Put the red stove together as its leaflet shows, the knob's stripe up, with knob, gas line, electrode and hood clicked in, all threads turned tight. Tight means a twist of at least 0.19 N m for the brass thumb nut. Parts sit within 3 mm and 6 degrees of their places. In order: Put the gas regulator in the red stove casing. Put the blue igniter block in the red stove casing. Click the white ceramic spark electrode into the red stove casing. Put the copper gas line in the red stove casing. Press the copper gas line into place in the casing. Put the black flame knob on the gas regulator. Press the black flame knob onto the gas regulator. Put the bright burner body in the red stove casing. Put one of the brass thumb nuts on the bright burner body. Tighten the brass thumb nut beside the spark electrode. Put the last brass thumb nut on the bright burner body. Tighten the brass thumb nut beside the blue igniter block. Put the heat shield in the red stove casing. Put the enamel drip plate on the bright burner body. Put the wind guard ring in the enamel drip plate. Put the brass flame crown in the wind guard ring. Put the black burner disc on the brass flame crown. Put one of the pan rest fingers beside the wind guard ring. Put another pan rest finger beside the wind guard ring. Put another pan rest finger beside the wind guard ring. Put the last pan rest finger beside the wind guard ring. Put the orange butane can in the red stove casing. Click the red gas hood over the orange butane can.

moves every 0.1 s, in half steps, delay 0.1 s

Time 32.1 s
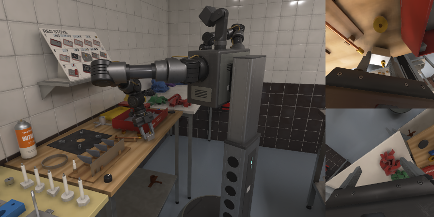C519 R576570660492598516431506427110e640488659 L478630511529595490576484563049e434535470

R500500500500500500460
R500500500500500500468
hold
hold
hold
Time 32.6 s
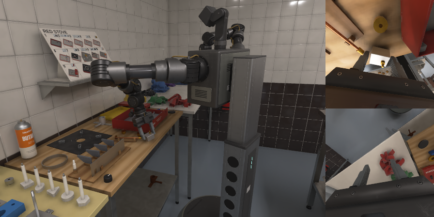C519 R576570660492598516431506427060e640488659 L478630511529595490576484563060e434535470

hold
R488502478497494503500 L496482501
R468506451491484506500 L492458500
R445512420482472509500 L474434505502500506500
R430516401476462511500 L453424509504498514500
R416518388471456516500e452526528 L427424522509498527500
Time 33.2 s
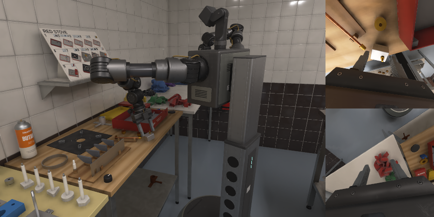C519 R568572650487599507441498419060e634488661 L474621511526596491576485563060e435528467

R409518386468452519500e446534531 L406432530512498538500
R407520386467450523500e444536530 L401446533516500543500
R405522387470448529500e434536524 L405456532516502543500e508462492
R407524386476452533500e428540524 L418468526514502538500e508462498
R409524386481456536500e418544520 L431474521510502530500e506468500
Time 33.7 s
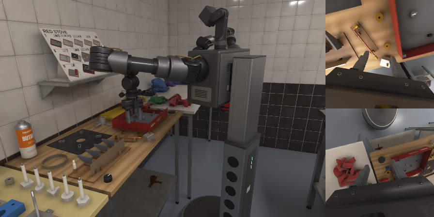C519 R546577622473593475481470407060e617496667 L453607518496600503578502563060e437517463

R413524385485460537500e409546514 L456484514507500519500
R415524386490464538500e399548509 L479492506503500510500
R418524381494468539500e386550500
R421524383496472538500e381554491
R426522381498476538500 L502502499
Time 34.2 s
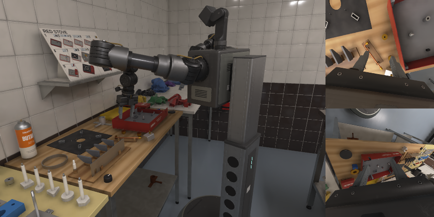C519 R526583594458580456521462410060e591507668 L445604521484599507578508563060e438515463

R426520379500478537500
R430520378500482537500
R431520376502482537500e373574445
R434520377501484535500e381578437
R435518377503486534500e389582428
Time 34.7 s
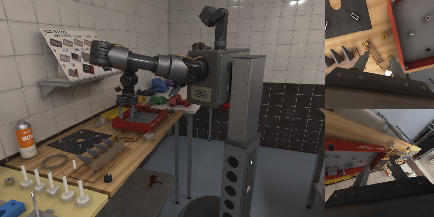C519 R508588565445565448547472416060e560523657 L445604521484599506578508563060e438515463

R435518377503488534500e400586421
R437518376503490534500
R441518383502492531500
R447516390503492528500
R453514403503494526500e455578425
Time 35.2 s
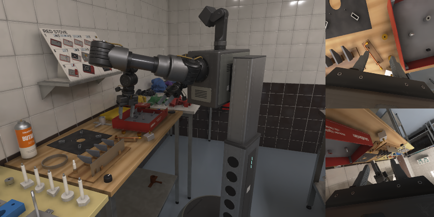C519 R493593535435551443560488421060e540545637 L445604521484599507578508563060e438515463

R459514416502496522500e467568430
R467518432503496518500
R476520450504498514500
R486516471503498510500
R495508489
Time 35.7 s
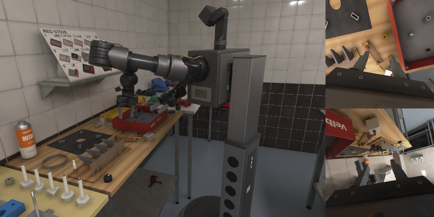C519 R485597517430542442564500423060e534558624 L445604521484599507578508563060e438515463

hold
hold
R500500500
R500506500
R499526498
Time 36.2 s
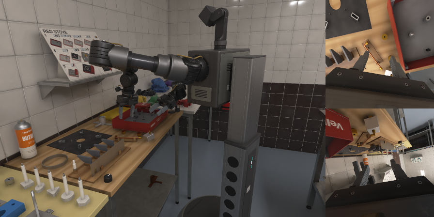C519 R485597517430541442564501423060e535559624 L445604521484599507578508563060e438515463

R498548501
R498568501e517558493
R498576501500502500500e518560491
R498582499e519562487
R495578495e519558485
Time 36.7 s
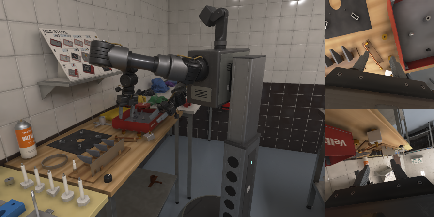C519 R484611516430541442564500423060e539572622 L445604521484599507578508563060e438515463

R487570489e512548476
R481558482498500501500e509542471
R479548483e513546472
R483538484e517546477
R486530487e513536480
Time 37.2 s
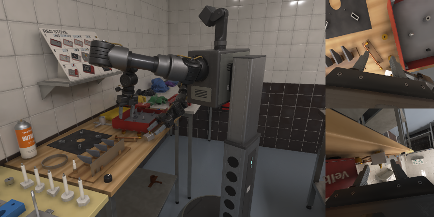C519 R480626513430540442564500423060e542584616 L445604521484599507578508563060e438515463

R489520491
R495510497
hold
hold
R500500500
